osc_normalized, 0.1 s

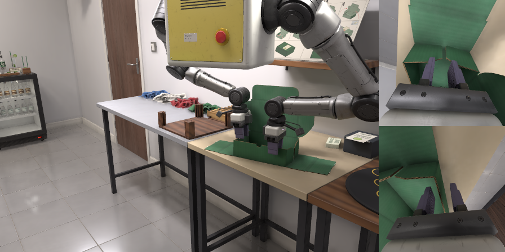R 254 -94 67, 0 0 -100, -100 -3 0, 36. L 324 89 78, -1 -8 -100, 100 0 -1, 31. Base. Camera -901 -558 540, 76 58 -29, 60 -80 -4

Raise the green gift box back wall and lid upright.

[0.009, -0.029, 0.099, 0.000, 0.000, -0.055, -0.27, 0.000, 0.000, 0.000, 0.000, 0.000, 0.000, 0.34, 0.000, 0.000, 0.000]
